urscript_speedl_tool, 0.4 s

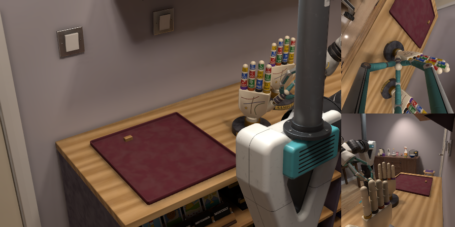R 376 702 1369, -57 78 27, -42 -56 71, 16, tips 0 -14 198, 13 7 198, -14 7 198. Base. Camera 873, 0 49 87, 100 1 0

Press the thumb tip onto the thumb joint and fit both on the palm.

speedl(in_tool([0.000, 0.000, 0.017, 0.00, -0.01, 0.02]), a=5)
rq_move(253)
set_thumb([0.000, 0.000, 0.000])
set_index([0.000, 0.000, 0.000])
set_middle([0.000, 0.000, 0.000])
set_base([0.000, 0.000, 0.000])
